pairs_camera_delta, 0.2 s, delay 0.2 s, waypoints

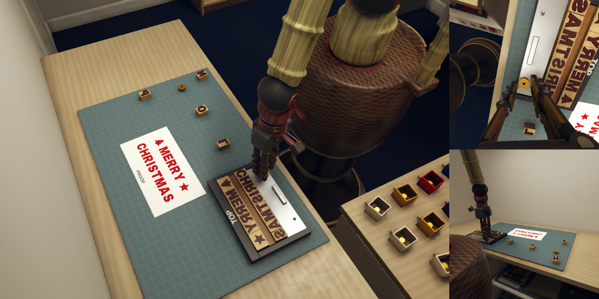R 109 47 994, 0 60 80, -72 55 -41, 30. Base. Camera 887, 0 -60 -80

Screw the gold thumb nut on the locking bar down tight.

position x=+0 y=+0 z=+1 rotation rx=+0.0 ry=-0.2 rz=-0.3 grip=-14 | base forward=+0 left=+0 turn_left=+0.0
